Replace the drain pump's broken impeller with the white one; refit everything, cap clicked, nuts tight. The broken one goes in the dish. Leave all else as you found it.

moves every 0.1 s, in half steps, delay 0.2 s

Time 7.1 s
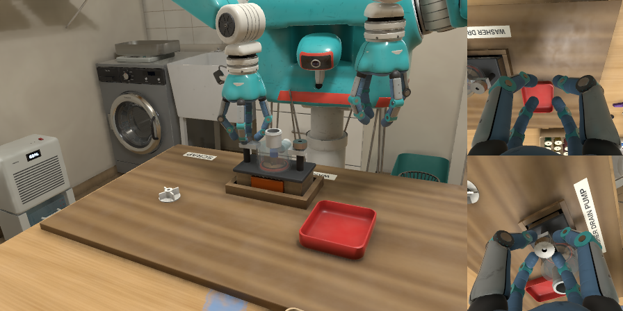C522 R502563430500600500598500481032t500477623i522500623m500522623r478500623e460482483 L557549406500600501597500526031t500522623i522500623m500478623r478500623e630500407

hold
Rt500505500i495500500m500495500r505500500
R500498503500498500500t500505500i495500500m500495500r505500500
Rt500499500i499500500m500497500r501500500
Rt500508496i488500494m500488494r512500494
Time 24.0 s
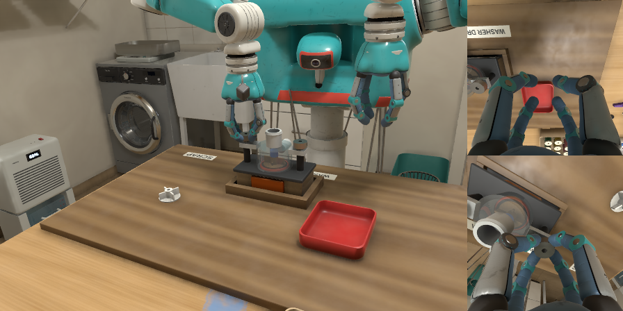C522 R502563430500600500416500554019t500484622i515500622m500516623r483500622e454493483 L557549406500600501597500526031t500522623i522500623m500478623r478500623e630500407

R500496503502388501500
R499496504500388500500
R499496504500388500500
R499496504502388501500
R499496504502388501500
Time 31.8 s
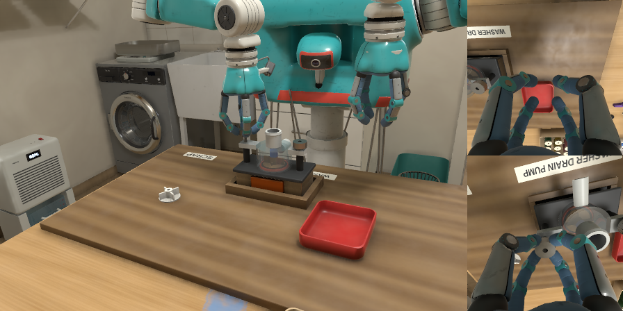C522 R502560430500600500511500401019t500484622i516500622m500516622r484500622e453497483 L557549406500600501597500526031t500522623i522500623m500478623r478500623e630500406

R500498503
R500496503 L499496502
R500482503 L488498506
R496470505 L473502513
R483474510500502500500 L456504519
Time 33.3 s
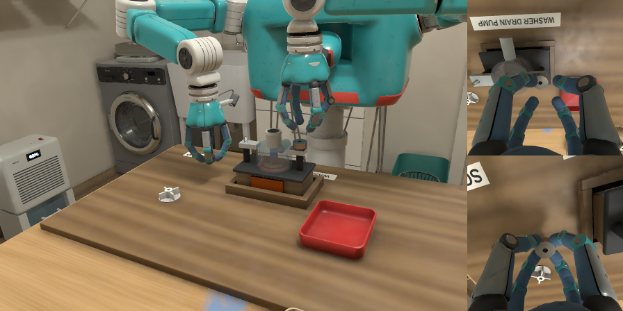C522 R480581439500600500503500400019t500484622i516500622m500516622r484500622e438507495 L528553417500600500597500525031t500522623i522500623m500478623r478500623e600503408

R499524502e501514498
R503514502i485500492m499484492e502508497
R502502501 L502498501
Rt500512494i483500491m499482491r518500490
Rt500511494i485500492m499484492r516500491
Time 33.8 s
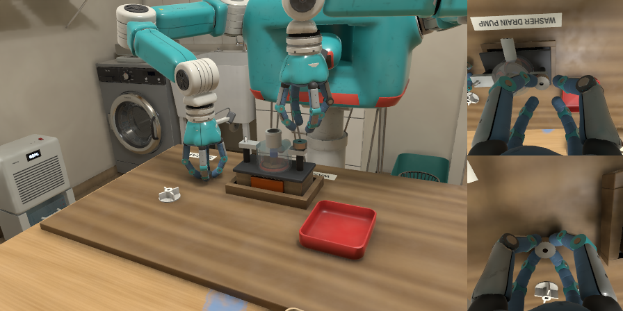C522 R479588439500600500503500400019t500484623i516500622m500516622r484500622e438511495 L528553417500600500597500525031t500522623i522500623m500478623r478500623e600503408

Rt500509496i488500494m499487494r513500494
Rt500503499i496500498m500496498r505500498
R502496501t500499500i501500500m500501500r499500500 L500498500500502500500
Rt500498500i502500500m500502500r498500500 L496508499500520503500
Rt500497500i503500500m500503500r497500500 L493520500502538507500
Rt500496500i504500500m500504500r496500500 L493526500502538507500
R500494503t500490500i510500500m500510500r490500500 L494528501501528506500
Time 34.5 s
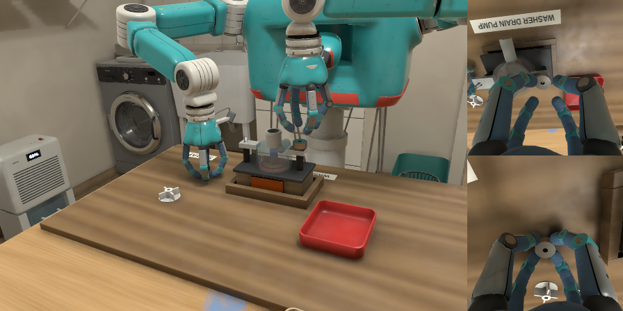C522 R479588439500600500503500400024t500482623i519500623m500519623r482500623e438511495 L527555416498600501599502511031t500522623i522500623m500478623r478500623e600505408

R500482503 L499526502500514503500
R500468500500504500500 L500520503
R502454501500516500500 L502510501
R502444501500530500500 L502502501500500500500
R499448502499550502500
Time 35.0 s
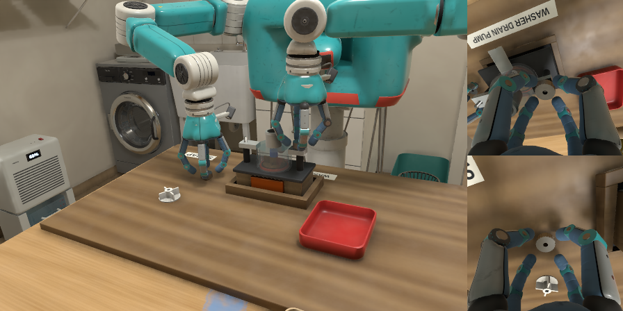C522 R479582439500600500497500400043t500472623i528500623m500528623r472500623e438508496 L526562416495600503600505498031t500522623i522500623m500478623r478500623e600510408

R502456501500570500500
R502460501498580499500
R500462503498580499500
R500468503500566500500
R502476501500548500500e502482501
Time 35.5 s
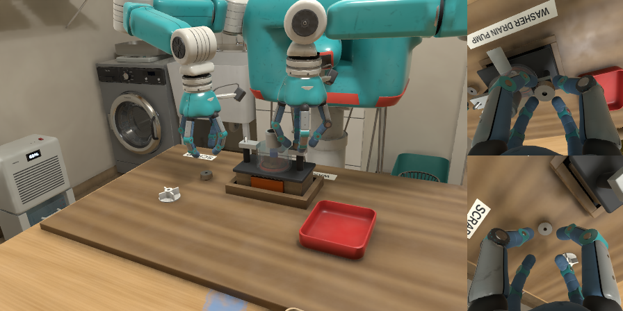C522 R479571439501600500445500416044t500472623i529500623m500529623r472500623e437503497 L526562416495600503600505498031t500522623i522500623m500478623r478500623e600510408

R500486500500526500500e503486500
hold
hold
R502496501
hold
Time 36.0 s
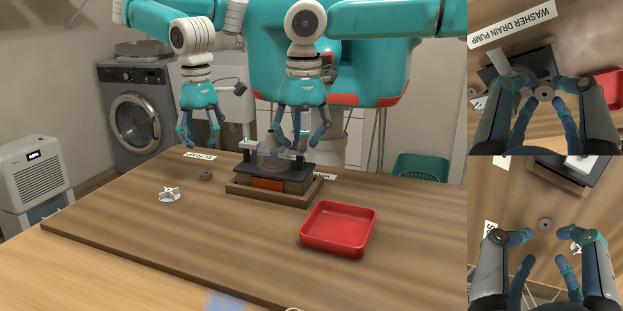C522 R479568439501600500423501436044t500472623i529500623m500529623r472500623e437499498 L526562416495600503600505498031t500522623i522500623m500478623r478500623e600510408

hold
Lt500495500i495500500m500504500r505500500
L500498503500500503500
Lt500495500i494500500m500505500r505500500
Lt500495500i494500500m500505500r506500500
L499496502500498500500t500499500i494500500m500505500r506500500
Lt500499499i498500499m500501499r502500499
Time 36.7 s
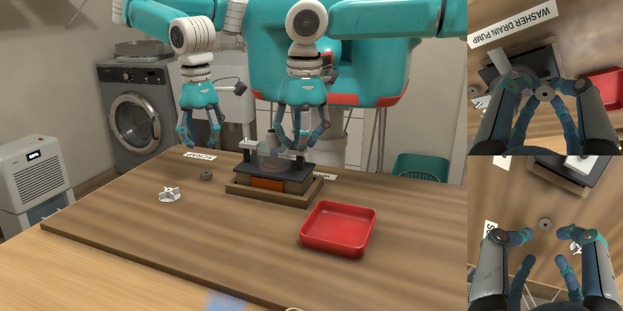C522 R479568439501600500423501436044t500472623i529500623m500529623r472500623e437499498 L526562416494600503600506498023t500518623i518500624m500482623r482500623e601510407

Lt500490495i486500493m500512494r513500493
L502498501500496500500t500482490i475500484m500523486r524500484
L502498501500476500500t500477486i468500477m500529480r531500478
L500496503501452498500i469500478
L499496502502424497500r529500480
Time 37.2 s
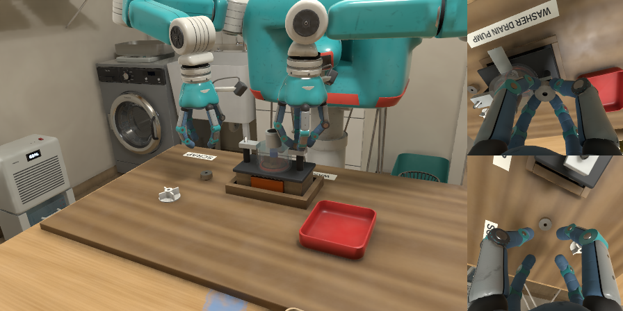C522 R479568439501600500423501436044t500472623i529500623m500529623r472500623e437499498 L526562416494600503600506502018t500516623i516500623m500484622r484500623e601510407

L500494500505402496500e497492500
L502494501505392496500t500479487
L502494501504390498500
L500494503504390498500
L500494503505388496500
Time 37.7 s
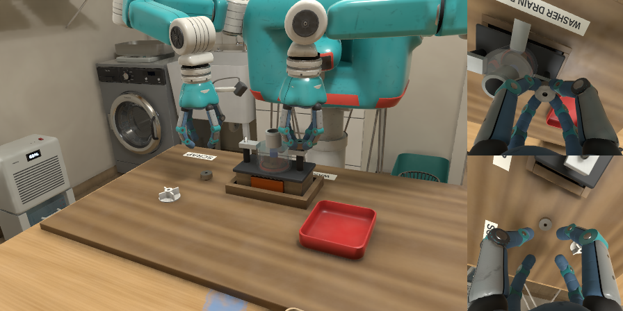C522 R479568439501600500423501436044t500472623i529500623m500529623r472500623e437499498 L526562416495600503567501574018t500516623i516500623m500485622r484500623e601509408

L499494502505390496500
L499494502505390496500
L500494503504390498500
L500494503505388496500
L500494503507390498500
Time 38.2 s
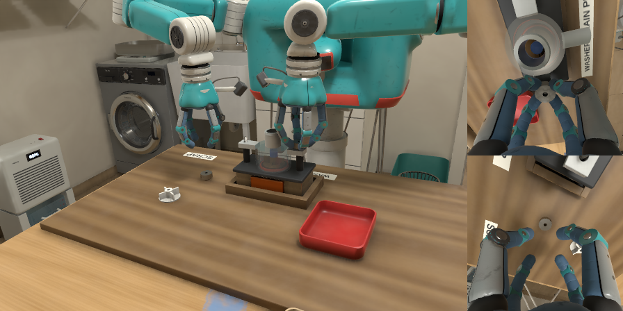C522 R479568439501600500423501436044t500472623i529500623m500529623r472500623e437499498 L526562416495600503470496595017t500516623i516500623m500485622r484500623e600508408

L500494503504392498500
L502494501505390496500
L499494502505388496500i470501479m500527483r529501480
L500494503505390496500
L500494503506390499500e503490500
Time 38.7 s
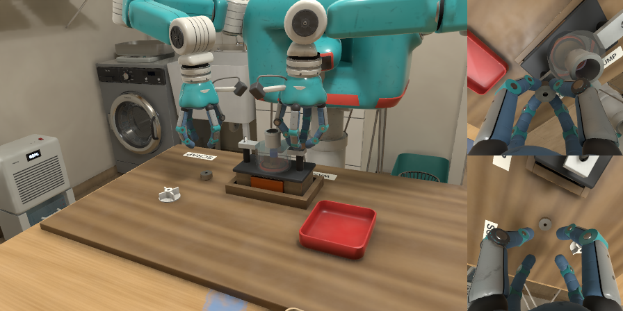C522 R479568439501600500423501436044t500472623i529500623m500529623r472500623e437499498 L526562416495600503403495523017t500516623i515500623m500485622r484500623e600507408

L500494503506390499500
L500494503505390496500
L502494501505390496500
L502494501505390496500
L502494501504390498500
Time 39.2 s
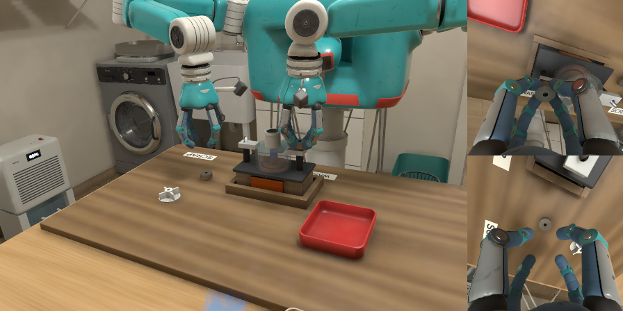C522 R479568439501600500423501436044t500472623i529500623m500529623r472500623e437499498 L526562416495600503430499428018t500516623i515500623m500485622r484500623e601505408

L502494501504390498500i471501479m500527482r530501479
L502494501507388498500
L502494501507394498500
L502494501504412498500
L502494501501436498500
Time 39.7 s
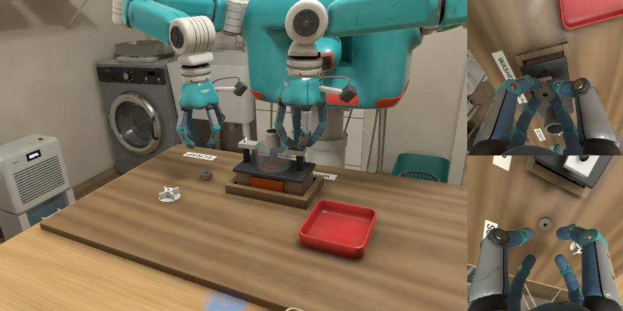C522 R479568439501600500423501436044t500472623i529500623m500529623r472500623e437499498 L526562416494600503525505403018t500516622i515500622m500484622r484500623e601504408

L502494501501466498500
hold
L502494501500498500500
hold
Li471501480r530501479
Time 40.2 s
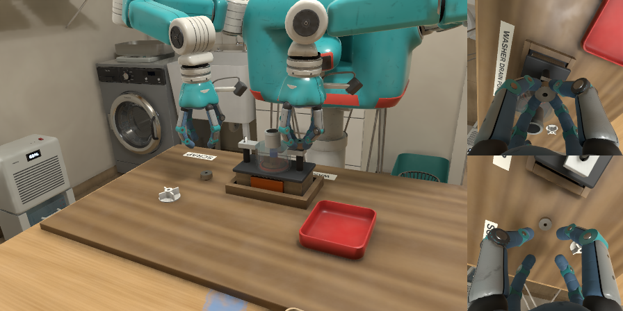C522 R479568439501600500423501436044t500472623i529500623m500529623r472500623e437499498 L526562416495600503561506421018t500516622i515500622m500484622r484500623e601504408

Lt500484491i477501486m500522487r524501485
Lt500494497i491500496m500508496r509500496
L502494501499504502500t500501500i501500500m500499500r499500500
L502490501499524502500t500502500i502500500m500498500r498500500
L502488501499548502500t500503500i503500500m500497500r497500500
L500484503496576502500t500504500i503500500m500497500r497500500
L500484503495598504500
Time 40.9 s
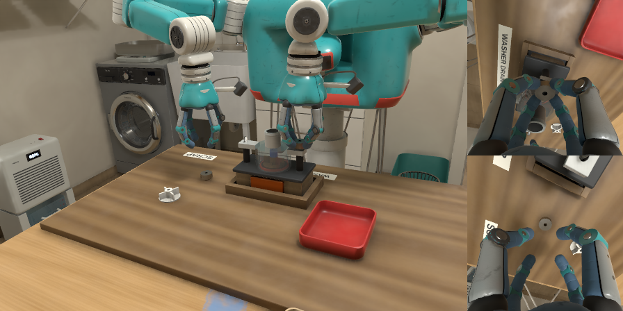C522 R479568439501600500423501436044t500472623i529500623m500529623r472500623e437499498 L526561416494600503545505411023t500518623i518500623m500481623r482500623e601503408

L500488503495608504500t500502500i503500500r497500500
L502494501495610504500t500501500m500498500
L502498501495610504500t500501500
L500498503495610504500r499500500
L500498503495610504500i501500500
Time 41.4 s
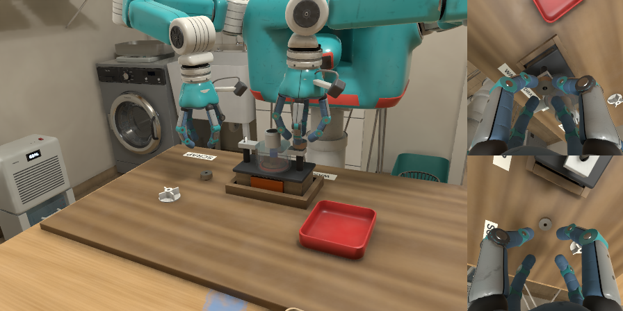C522 R479568439501600500423501436044t500472623i529500623m500529623r472500623e437499498 L526559416494600503451500413029t500522623i522500623m500478623r478500623e601504408

L502498501495610504500
L502498501495608504500
L500496503495610504500
L500496503495610504500
L500496500495610504500
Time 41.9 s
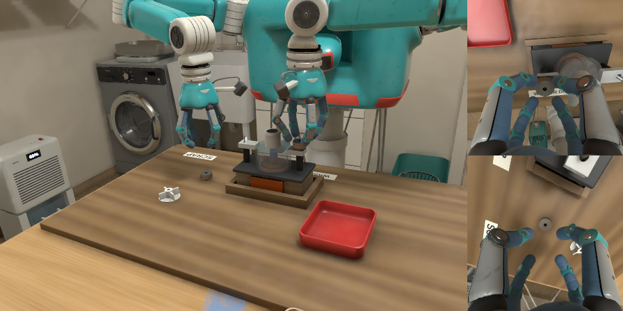C522 R479568439501600500423501436044t500472623i529500623m500529623r472500623e437499498 L526559416495600503400495497031t500522623i523500623m500478623r478500623e601506408

L500498500495608504500
L500498503495610504500
L502498504495610504500
L500498503495610504500
L502496501495610504500
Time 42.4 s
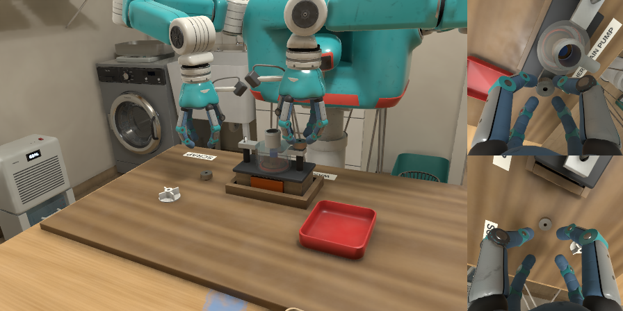C522 R479568439501600500423501436044t500472623i529500623m500529623r472500623e437499498 L526559416495600503446495584031t500522623i523500623m500478623r478500623e601507408

L502496501495610504500
L502496501495610504500
L500498503495610504500e500498500
L499498502495610504500
L500498500495610504500
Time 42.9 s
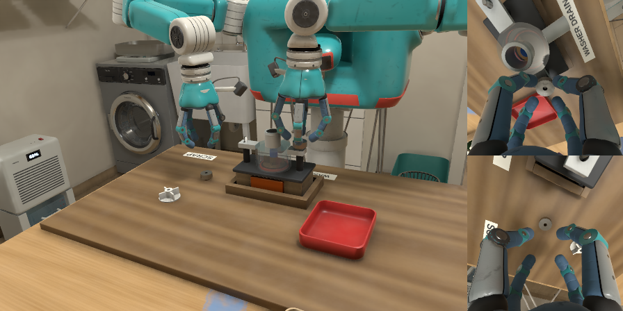C522 R479568439501600500423501436044t500472623i529500623m500529623r472500623e437499498 L526559416495600503544500590031t500522623i523500623m500478623r478500623e601508408

L502504501495610504500
L502510501495606504500
L500510503496588502500
L500508503496562502500
L502504501499534502500
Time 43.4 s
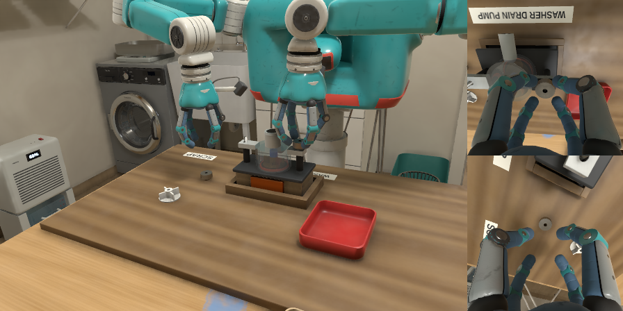C522 R479568439501600500423501436044t500472623i529500623m500529623r472500623e437499498 L526561416495600503599505514031t500522623i523500623m500478623r478500623e601510407

hold
L502496501
L500496503
Lt500497500i496500500m500503500r505500500
Lt500496500i495500500m500504500
Lt500496500i495500500m500504500r506500500
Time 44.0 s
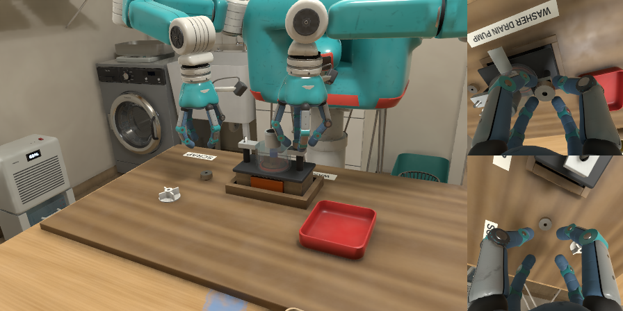C522 R479568439501600500423501436044t500472623i529500623m500529623r472500623e437499498 L526562416494600503600506499030t500522623i523500623m500478623r478500623e601510407

Lt500496500i495500500m500504500r506500500
L500496503498498499500t500496500i495500500m500504500r504500500
Lt500501500i499500500m500505500r501500499
L500498503500496500500t500497498i494500497m500505498r508500496
L500498503502476501500t500490495i485500492m500513493r517500491
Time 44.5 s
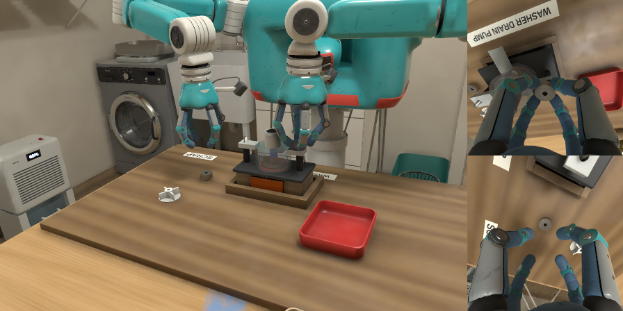C522 R479568439501600500423501436044t500472623i529500623m500529623r472500623e437499498 L526561416495600502600505500022t500518624i518500624m500482623r482500625e600510408

L502498501503452500500t500484492i478500487m500520488r524500486
L502496501504424498500t500488495i483500491m500515492r520500490
L500496503505402496500i483500491m500515492
L500496503505394496500
L500496503505390496500t500489494
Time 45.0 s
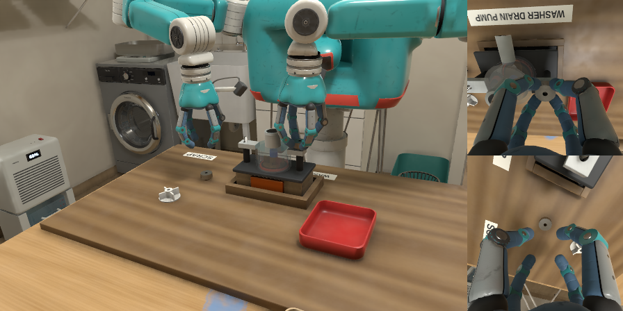C522 R479568439501600500423501436044t500472623i529500623m500529623r472500623e437499498 L526562416495600503590504543019t500517623i516500623m500484622r484500623e601510407

L500496503505390496500
L500496503505392496500
L500496503505392496500
L500496503505390496500
L500496503505390496500t500488494i482501491m500516492r520501490
